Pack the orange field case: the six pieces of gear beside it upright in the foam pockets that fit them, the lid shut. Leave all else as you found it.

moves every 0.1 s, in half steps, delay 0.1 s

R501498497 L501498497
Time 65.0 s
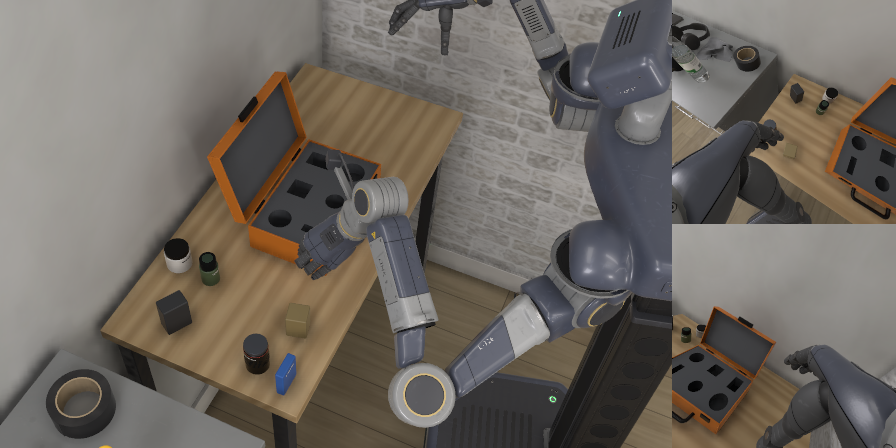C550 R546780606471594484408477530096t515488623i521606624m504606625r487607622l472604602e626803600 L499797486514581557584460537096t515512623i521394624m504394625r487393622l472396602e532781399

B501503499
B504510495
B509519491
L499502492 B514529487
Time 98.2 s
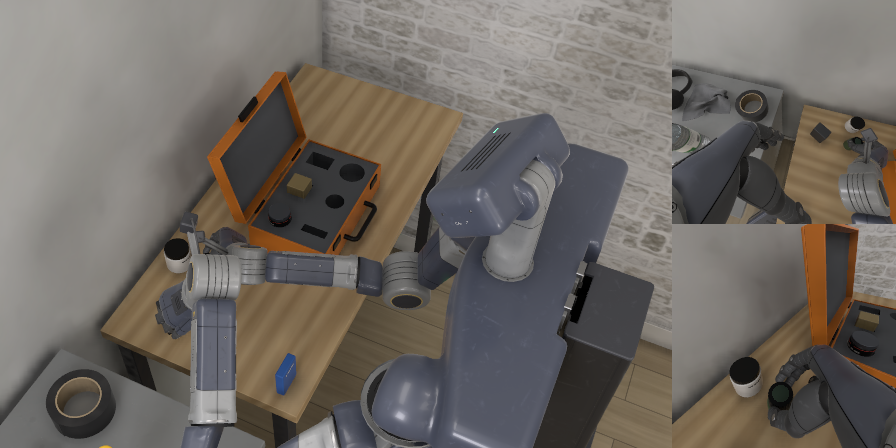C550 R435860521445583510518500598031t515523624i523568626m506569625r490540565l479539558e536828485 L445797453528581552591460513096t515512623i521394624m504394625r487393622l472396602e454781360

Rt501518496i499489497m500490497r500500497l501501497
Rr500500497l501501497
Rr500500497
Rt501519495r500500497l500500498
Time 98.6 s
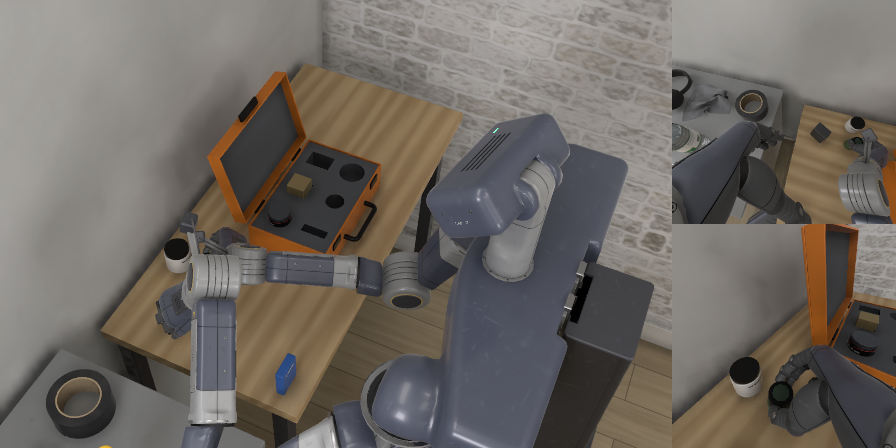C550 R435860521445583510518500598029t515523624i524567625m507568625r490540561l479540555e536828485 L445797453528581552591460513096t515512623i521394624m504394625r487393622l472396602e454781360

hold
Rr500501497l500500498
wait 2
R503500501r499501499l500501499
hold
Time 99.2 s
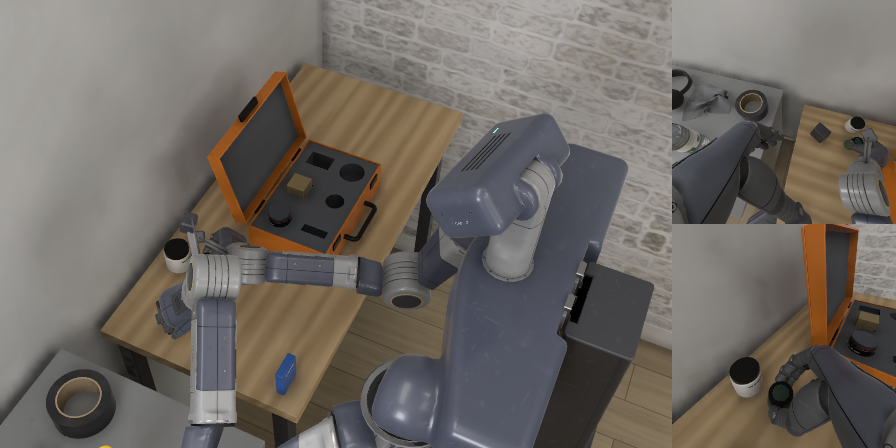C550 R435860521445583510518500598029t515523624i524567625m507568625r490541557l479540552e536828485 L445797453528581552591460513096t515512623i521394624m504394625r487393622l472396602e454781360

hold
R512476504500502500500r500502499l500501500
R522452507
R539436514499504498500
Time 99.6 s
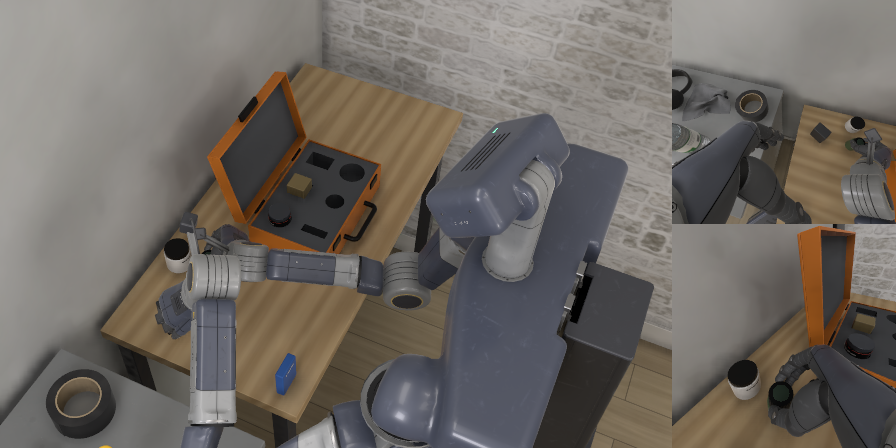C550 R437855522445583511519500598029t515523624i524567625m507568625r490543556l478542551e537829485 L444797453528581552591460513096t515512623i521394624m504394625r487393622l472396602e454781360

R556432520498506494500
R564432526500508494500
R570438530500508494500
R572444536497508492500
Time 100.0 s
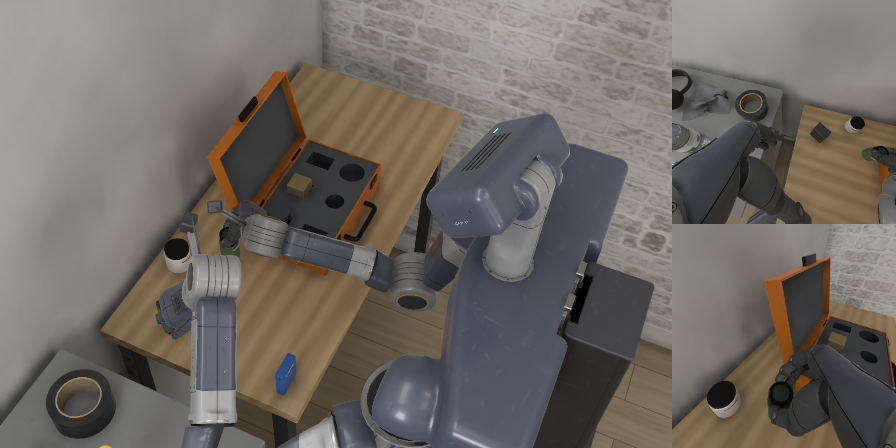C550 R451841528450585513525500597029t515523624i524567625m507568625r490543556l478542551e541830486 L445797453528581552591460513096t515512623i521394624m504394625r487393622l472396602e454781360

R574450539497508492500
R575458543497510492500e514502516
R576464547497510492500
R576474551499508492500
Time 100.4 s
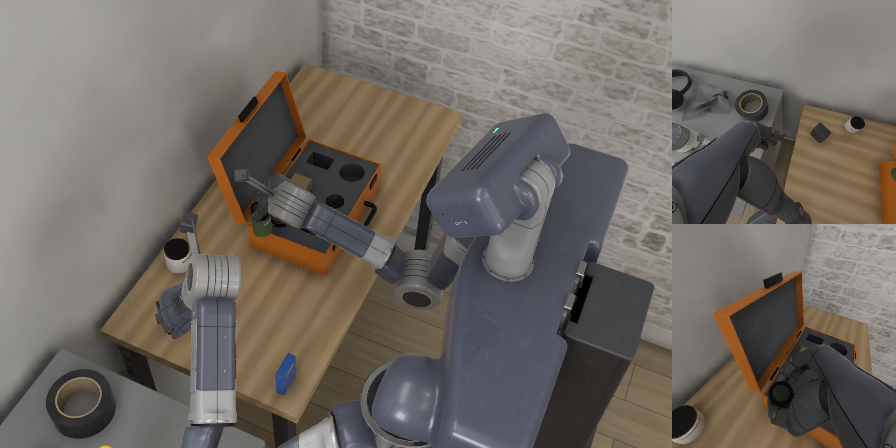C550 R467831537455588514531500595029t515523624i524567625m507568625r490543556l478542551e544831488 L445797453528581552591460513096t515512623i521394624m504394625r487393622l472396602e454781360

R576484553499508492500
R577494555498510494500
R576502558498510494500
R574512558497508492500
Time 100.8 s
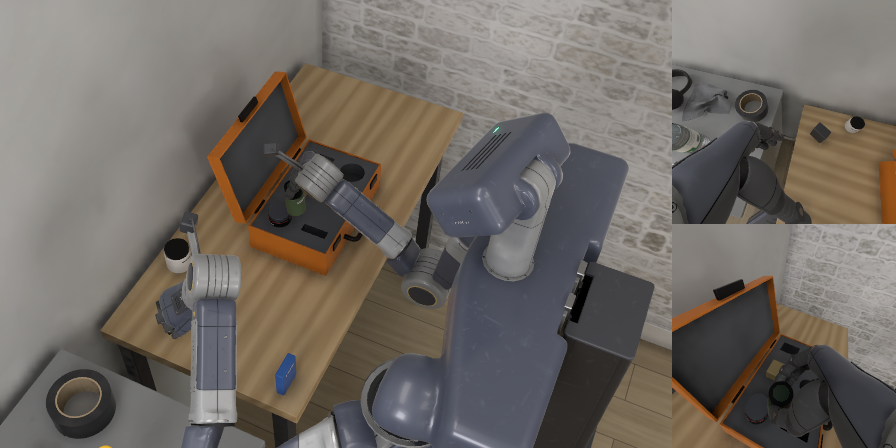C550 R484830550461591516537500593029t515523624i524567625m507568625r490543556l478542551e549833489 L445797453528581552591460513096t515512623i521394624m504394625r487393622l472396602e454781360

R571520557497508492500
R563526552498508494500
R552528543499506496500
R536528530499504496500
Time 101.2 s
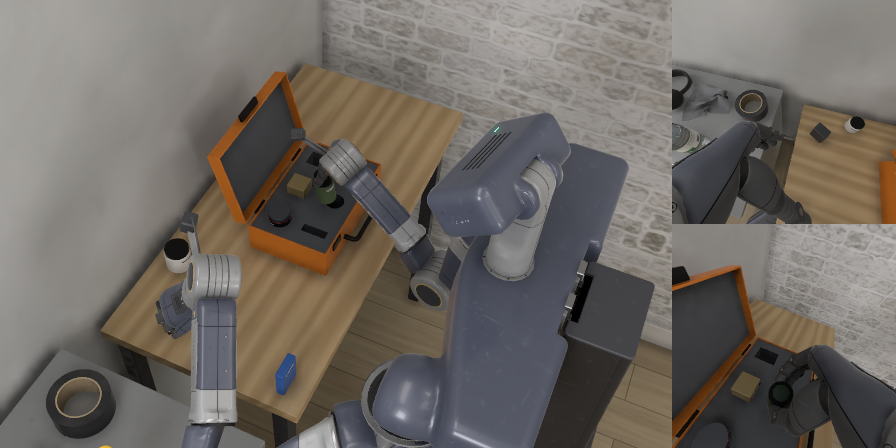C550 R498835561466593516542500591029t515523624i524567625m507568625r490543556l478542551e554834489 L445797453528581552591460513096t515512623i521394624m504394625r487393622l472396602e454781360

R521524516
R510512505500502500500
R504502501
hold
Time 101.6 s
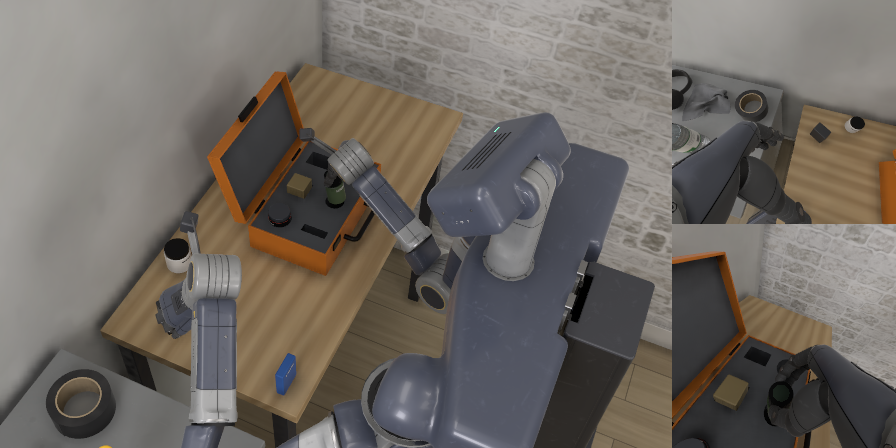C550 R501839564467593515543500590029t515523624i524567625m507568625r490543556l478542551e556835488 L445797453528581552591460513096t515512623i521394624m504394625r487393622l472396602e454781360

R502498499502500499500
R501498497
hold
hold
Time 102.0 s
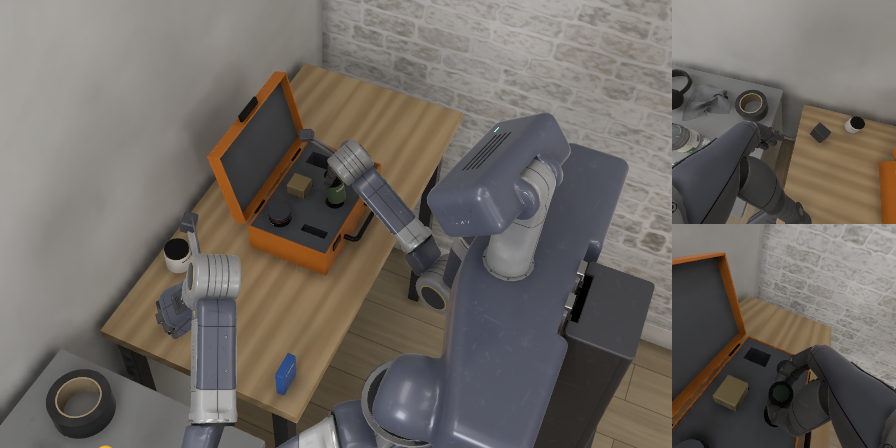C550 R501839564467593516543500590029t515523624i524567625m507568625r490543556l478542551e556835487 L445797453528581552591460513096t515512623i521394624m504394625r487393622l472396602e454781360

hold
R502500499498500501500
R502506499t503519495
R502508499498502501500
R501508497
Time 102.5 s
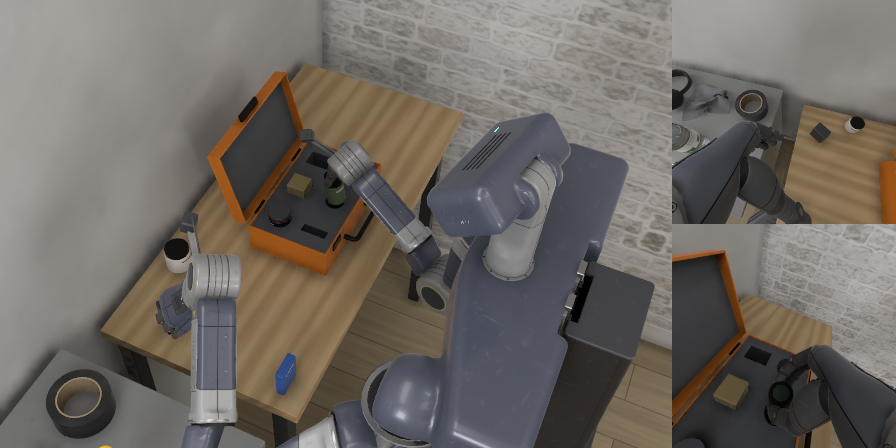C550 R501840564467593515544501590029t516523624i524567625m507568625r490543556l478542551e556835487 L445797453528581552591460513096t515512623i521394624m504394625r487393622l472396602e454781360

R499506498
R498504501
R496502501
R496502501
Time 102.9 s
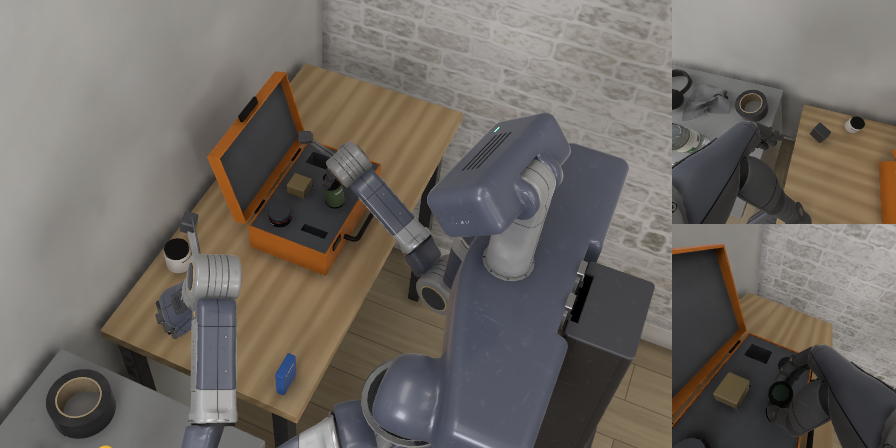C550 R500842564467593515544501590029t516523624i524567625m507568625r490543556l478542551e556835487 L445797453528581552591460513096t515512623i521394624m504394625r487393622l472396602e454781360

R498504501501498504500
R502506499503498508500
R507508495503500509500
R509506495505500509500
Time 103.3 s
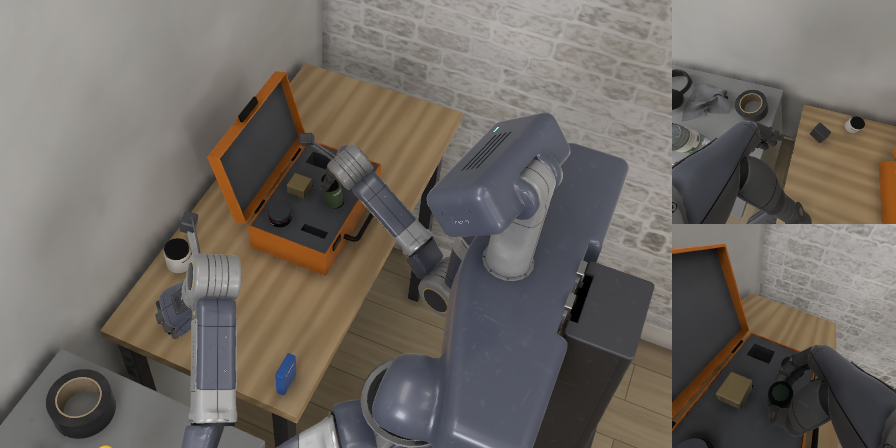C550 R500843564463591516543502590029t516523624i524567625m507568625r490543556l478542551e558835485 L445797453528581552591460513096t515512623i521394624m504394625r487393622l472396602e454781360

R511508494506500511500
R511508496506502511500
R509508497503500509500
R509508495503500508500t501519495i499491498
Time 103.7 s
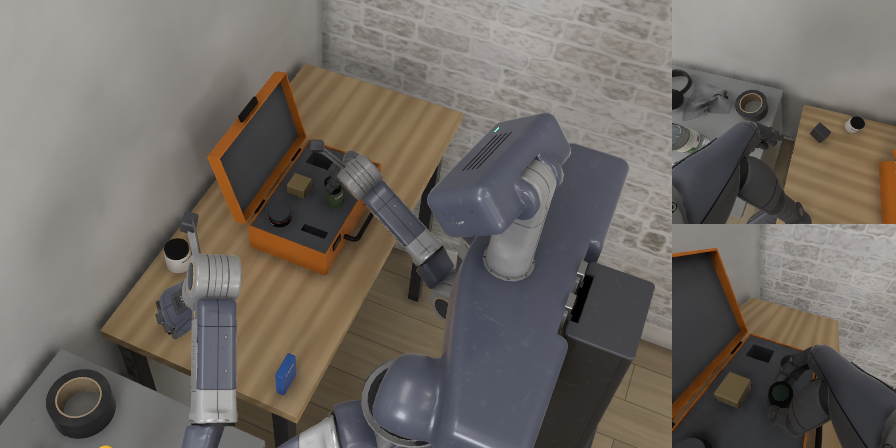C550 R502845563457588520543501590029t516523624i524567625m507568625r490543556l478542551e563837480 L445797453528581552591460513096t515512623i521394624m504394625r487393622l472396602e454781360

R509508495503500508500
R507508495505500507500
R508510497502500506500
R506510498501500504500
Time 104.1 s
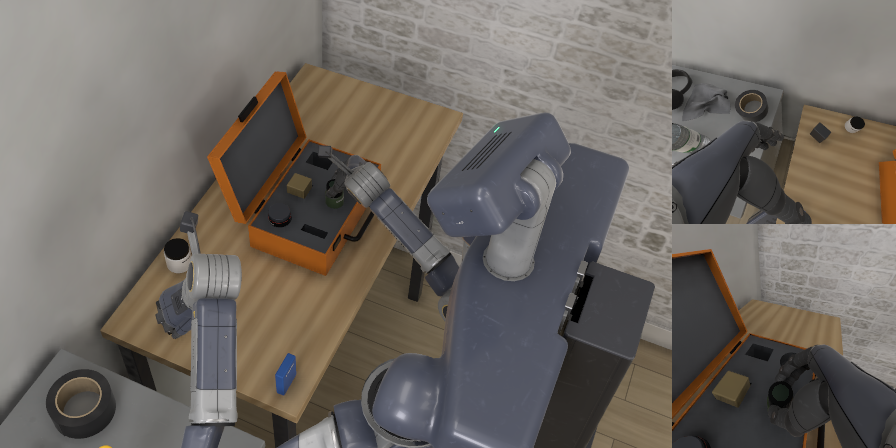C550 R503847563452585522543501590029t515523624i524567626m507568625r490543556l478542551e567837477 L445797453528581552591460513096t515512623i521394624m504394625r487393622l472396602e454781360

R504508499
R501508497
R501508497
R502508499
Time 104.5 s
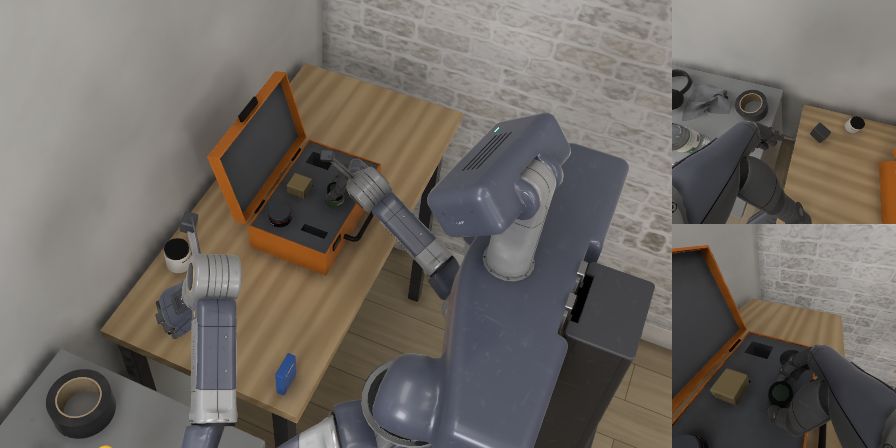C550 R503849562452585522544501590029t515523624i524567626m507568625r490543556l478542551e568837476 L445797453528581552591460513096t515512623i521394624m504394625r487393622l472396602e454781360

R502508499
R502508499
R502508499
R502508499
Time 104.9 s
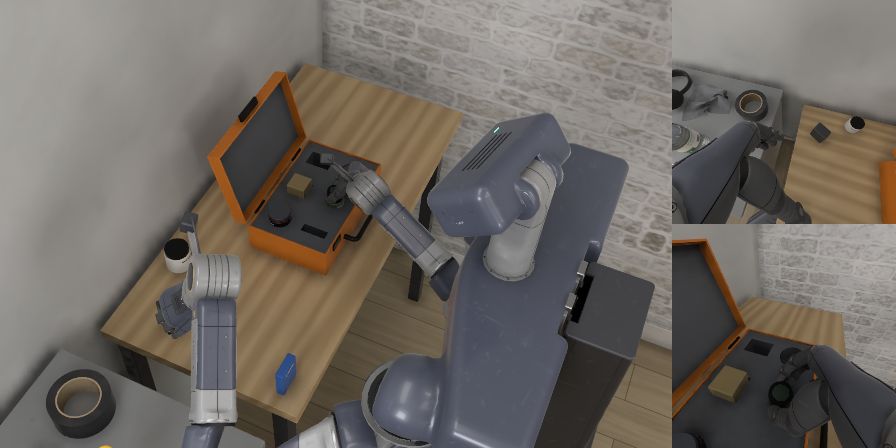C550 R503852563452585522544501590029t515523624i524567626m507568625r490543556l478542551e568837475 L445797453528581552591460513096t515512623i521394624m504394625r487393622l472396602e454781360

R502506499
R502506499
R502508499
R502506499
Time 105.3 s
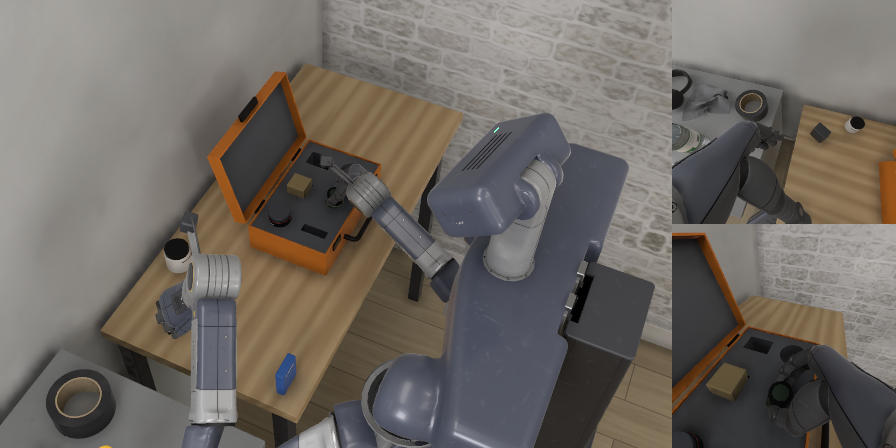C550 R503854563452585522543501590029t515523624i524567626m507568625r490543556l478542551e569838475 L445797453528581552591460513096t515512623i521394624m504394625r487393622l472396602e454781360

R502502499
hold
hold
R501496497t501516496i499492498m499492497
R501492497t500507499i499497499m500496499
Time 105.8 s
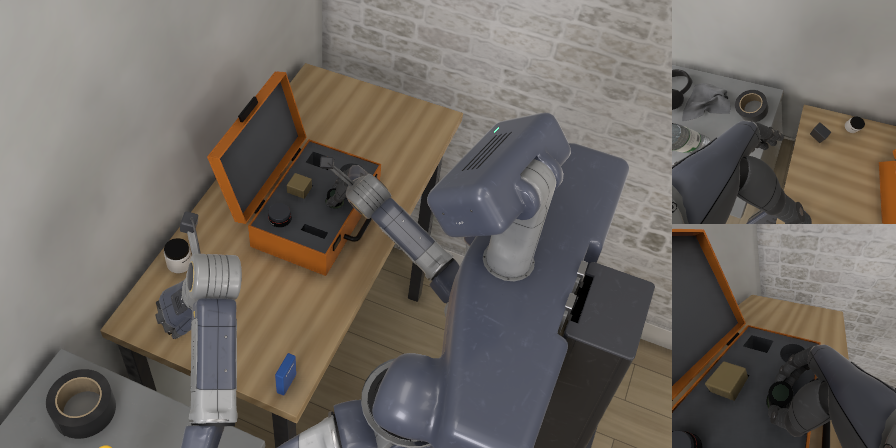C550 R503854563452585522544501590029t515523624i524567626m506568625r490543556l478542551e569838475 L445797453528581552591460513096t515512623i521394624m504394625r487393622l472396602e454781360

R502484499t500499500i500501500m500501500
R502474499t500498500i500502500m500502500
R502460499t500497500i500503500m500503500
R501452496500498500500t500497500i500504500m500504500
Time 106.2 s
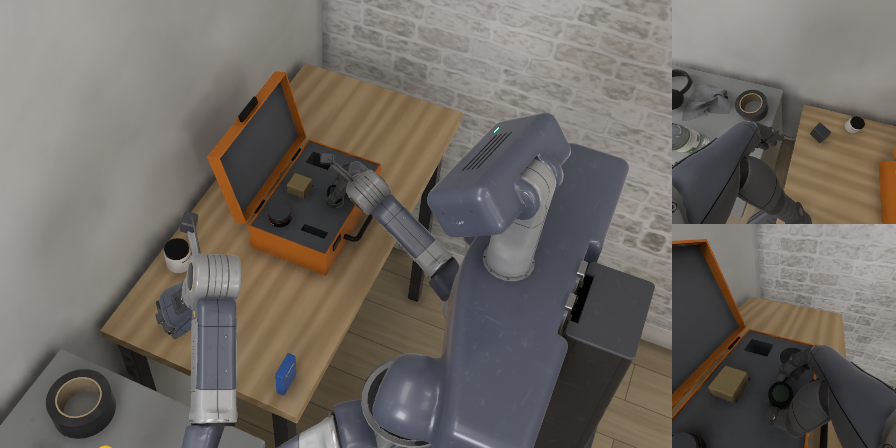C550 R503848563452585522544501590034t515521624i524569626m506571625r490543556l478542551e567837476 L445797453528581552591460513096t515512623i521394624m504394625r487393622l472396602e454781360

R494458472500486500500t500491500i500511500m500510500r500498504l501498502
R488468449500474500500t500493500m500508500r500499503l501497503
R485480435500470500500t500496500r500498507l500498505
R486490431500468500500r500500504
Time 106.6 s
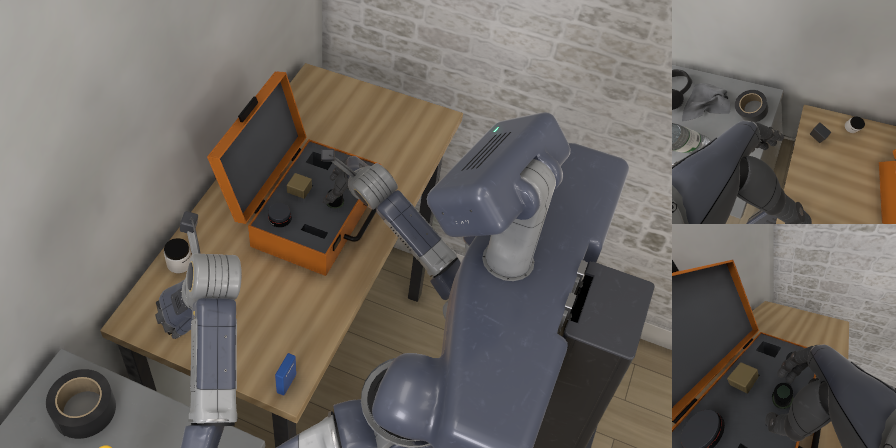C550 R500841553449585514529501596051t515513625i524580626m506580626r490541560l479539554e570838474 L445797453528581552591460513096t515512623i521394624m504394625r487393622l472396602e454781360

R483496430500466500500r500500504l501500503
R481500430500464500500r500500502l501500502
R482504432500464500500r500500502
R482506432500466500500l500500502
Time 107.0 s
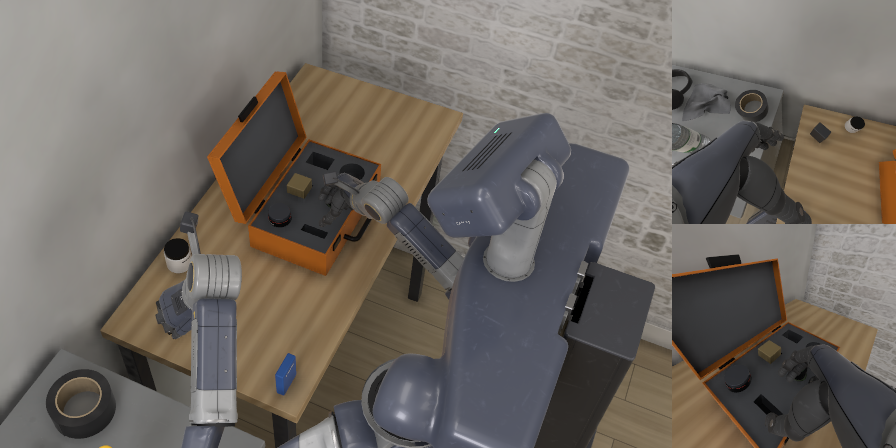C550 R496841537447585501502500600052t515513625i524580626m506580625r490541564l479539558e577837468 L445797453528581552591460513096t515512623i521394624m504394625r487393622l472396602e454781360

R483506430500466500500r500499501
R483506430500466500500r500499501
R484508431500466500500r500499501
R484508431498466501500
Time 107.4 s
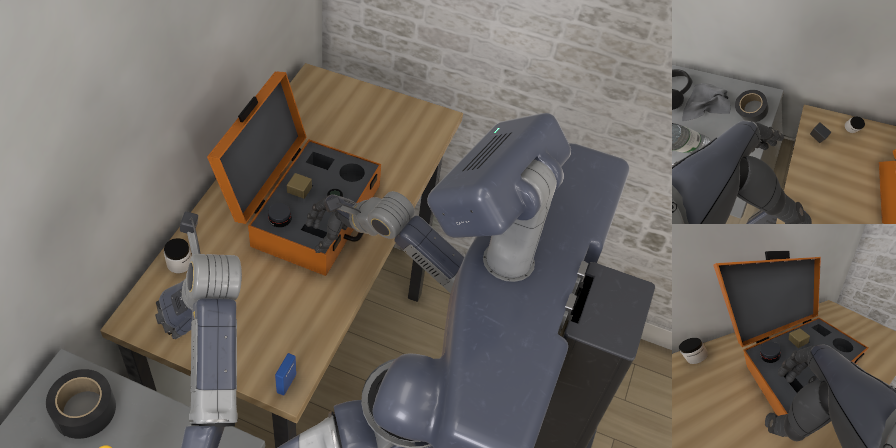C550 R492843521449585487476500597052t515513625i524580626m506580625r490540565l479539559e583836463 L445797453528581552591460513096t515512623i521394624m504394625r487393622l472396602e454781360

R484508431498466501500
R484506431501464502500
R485506429501466502500
R487506428500466500500
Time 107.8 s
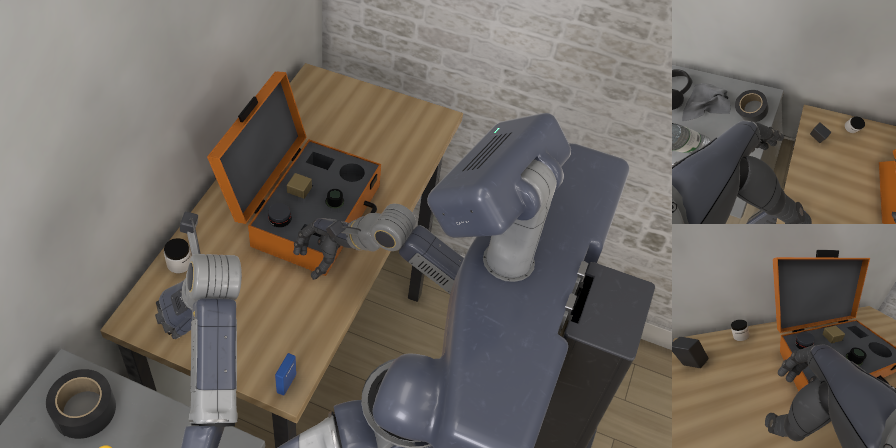C550 R488845505454585474451500587052t515513625i524580626m506580625r490540566l479539559e588835461 L445797453528581552591460513096t515512623i521394624m504394625r487393622l472396602e454781360

R487506428500466500500
R486506426500466500500
R488506426500466500500
R489504423500466500500
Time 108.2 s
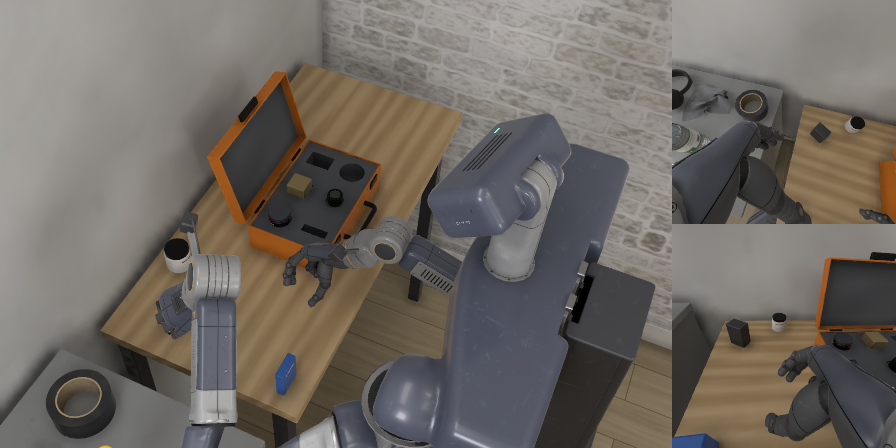C550 R485846488463585463430500571052t515513625i524580626m506580625r490540566l479539559e590834462 L445797453528581552591460513096t515512623i521394624m504394625r487393622l472396602e454781360

R489504423500466500500
R488506426498466501500
R489508427498468501500
R491512433500472500500
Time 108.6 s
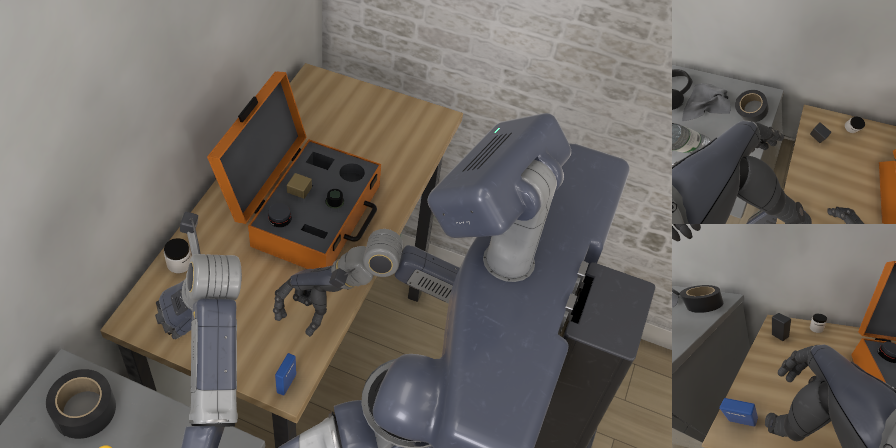C550 R482848471473585455414500551052t515513625i524580626m506580625r490540566l479539559e589835465 L445797453528581552591460513096t515512623i521394624m504394625r487393622l472396602e454781360

R493514450500482500500
R494514466500488500500
R498508484
hold
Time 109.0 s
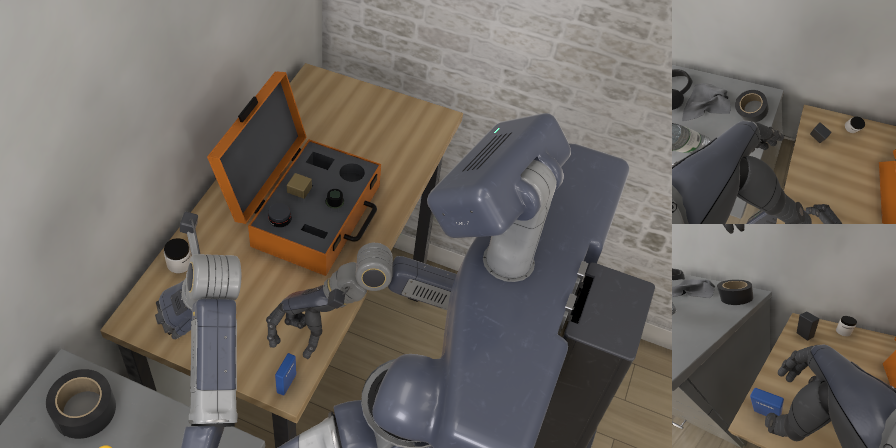C550 R480850462478585452409500542052t515513625i524580626m506580625r490540566l479539559e588835466 L445797453528581552591460513096t515512623i521394624m504394625r487393622l472396602e454781360

hold
hold
R497514492t500505500i500495500m500495500
R495528485500502500500
R493534481500504500500t500505500i500495500m500495500
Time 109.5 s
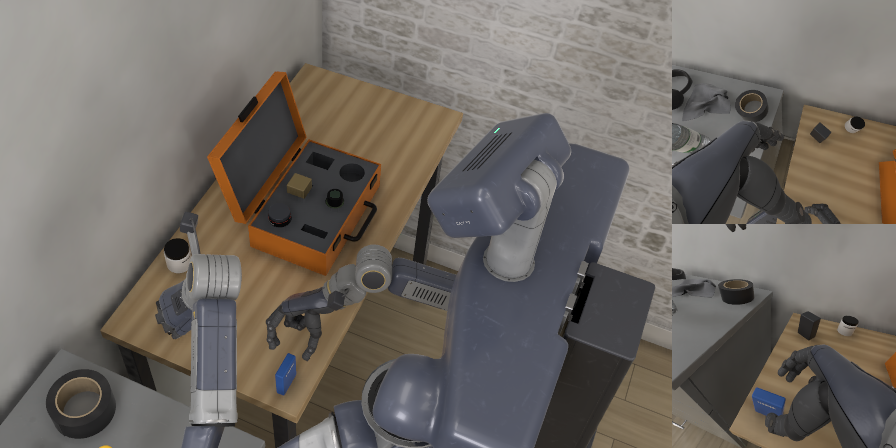C550 R480853461478585452409500542047t515516625i524578626m506577626r490540566l479539559e589835466 L445797453528581552591460513096t515512623i521394624m504394625r487393622l472396602e454781360

R492532484t500504500i500494500m500495500
R495526487t500504500i500494500m500495500
R497518491t500504500i500494500m500495500
Rt500505500i500494500m500495500
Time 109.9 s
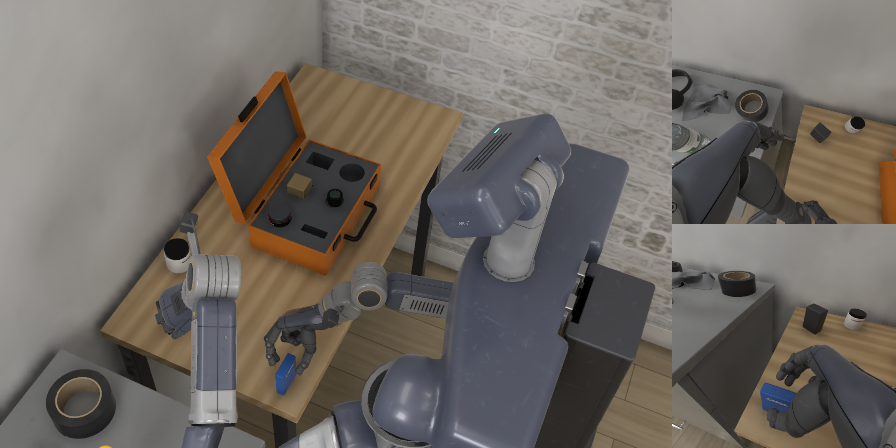C550 R478859458478585453410501543035t515521625i524570626m506571625r490540566l479539559e590835466 L445797453528581552591460513096t515512623i521394624m504394625r487393622l472396602e454781360

Rt500505500i500494500m500495500
Rt500505500i500494500m500494500
Rt500505500i500494500m500494500
Rt500505500i500494500m500494500
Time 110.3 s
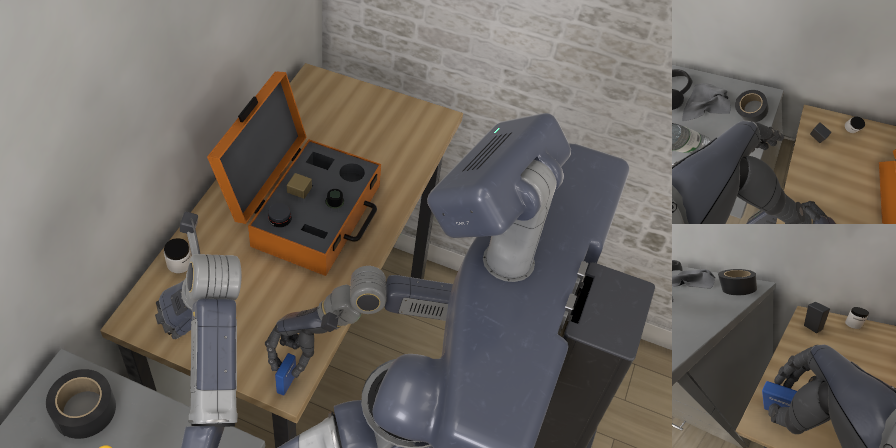C550 R478860457478585453410500543022t515527625i524563626m506564626r490540566l479539559e590835467 L445797453528581552591460513096t515512623i521394624m504394625r487393622l472396602e454781360

Rt500505500i500493500m500494500
Rt500505500i500493500m500494500
Rt500504499i499497499m500498499
Rt501511497i498496498m500497498r500500499l500500499
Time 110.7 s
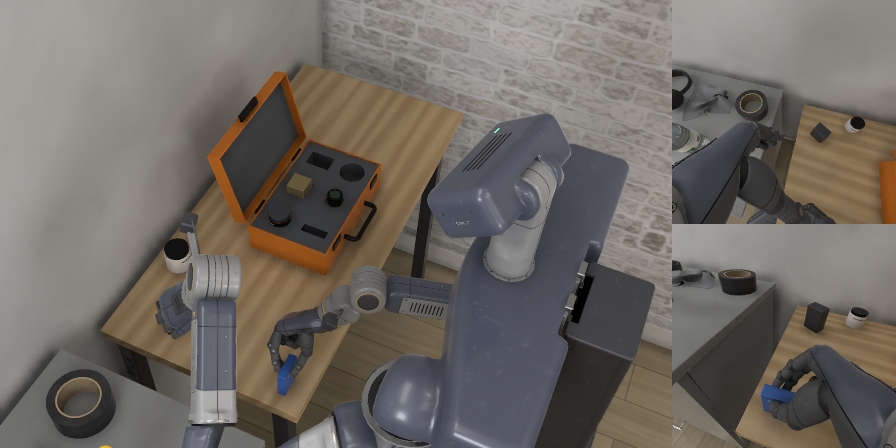C550 R478860458477585453410500543015t515528625i525558627m507559626r490540566l479539559e590835467 L445797453528581552591460513096t515512623i521394624m504394625r487393622l472396602e454781360

Rt501518494i498494496m499495496r500500497l501500497
R502500499t502518494i498492496m499493496
Ri498490497m499491497r500500497l501501497
Ri498489497m500491497r500500497l501501497
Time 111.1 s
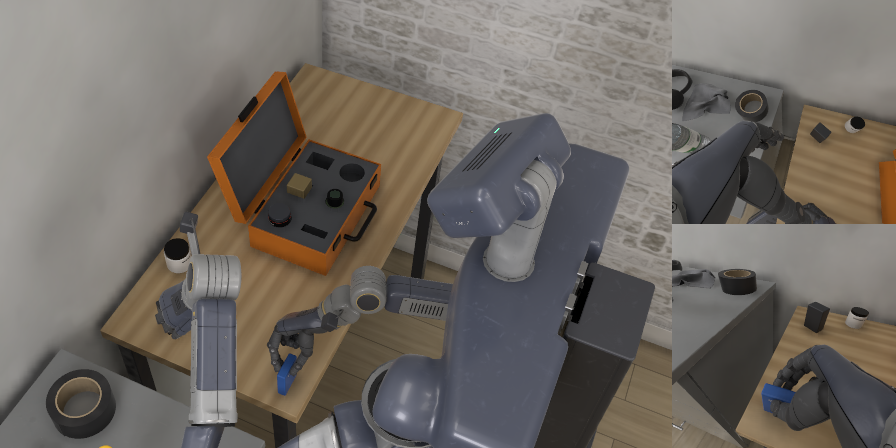C550 R478860457478585453410500543013t515531624i524559625m506560625r490540563l479539557e590835467 L445797453528581552591460513096t515512623i521394624m504394625r487393622l472396602e454781360

hold
Rt501517495r500500497l500500498
hold
Rr500501497l500500498
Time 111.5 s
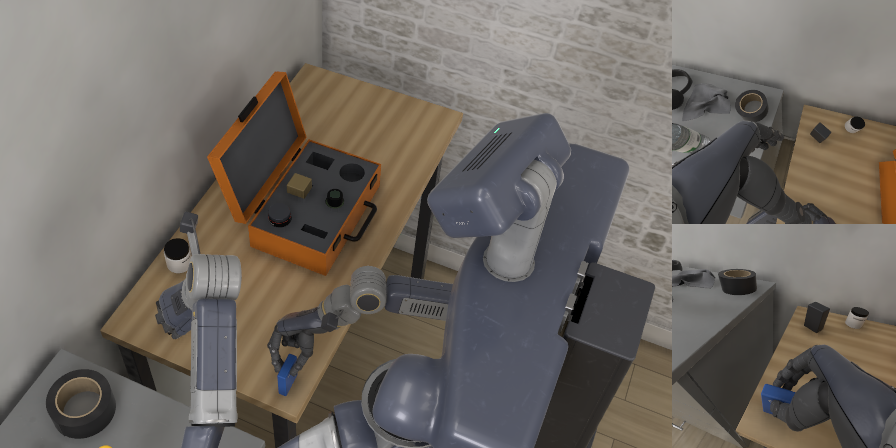C550 R478860457478585453410500543013t515530624i524558626m507559626r490540559l479540553e590835467 L445797453528581552591460513096t515512623i521394624m504394625r487393622l472396602e454781360

hold
R503496503501502502500
R505478513500508500500i498491497r499501499l500501499
R505460526499514498500
R506454540499522496500
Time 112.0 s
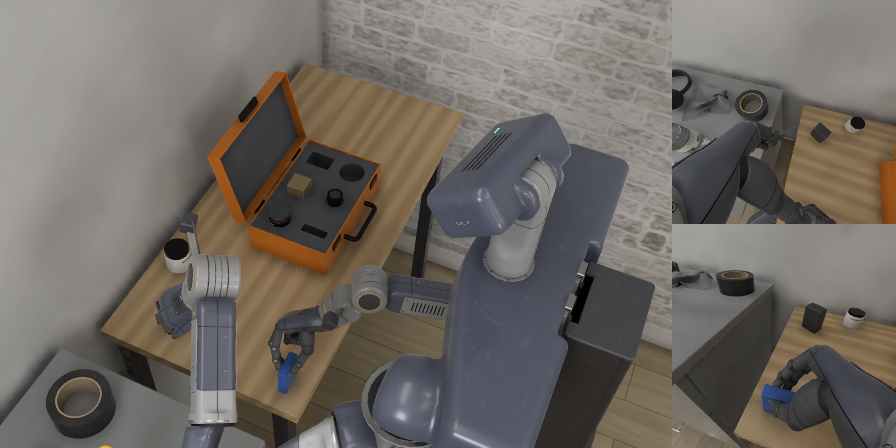C550 R478857460476585454412500547013t515530624i524558626m507559626r490541557l479540552e589835466 L445797453528581552591460513096t515512623i521394624m504394625r487393622l472396602e454781360

R509458554501530496500t502517495r500501499l500501499
R510464558501534496500
R510470558500534494500
R509474561498534494500
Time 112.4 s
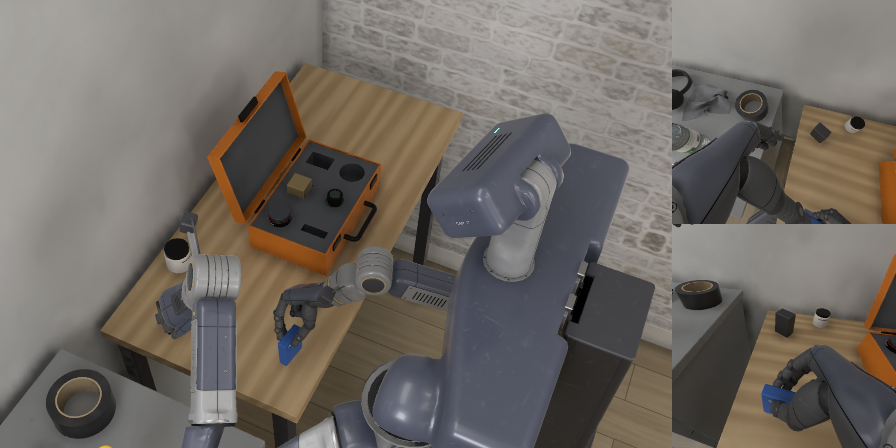C550 R480848471469586460425504566013t515530624i523558626m507559626r490542556l478542551e587835467 L445797453528581552591460513096t515512623i521394624m504394625r487393622l472396602e454781360

R509478561499534496500
R511480560500534494500
R510480558498534494500
R510480558499532496500
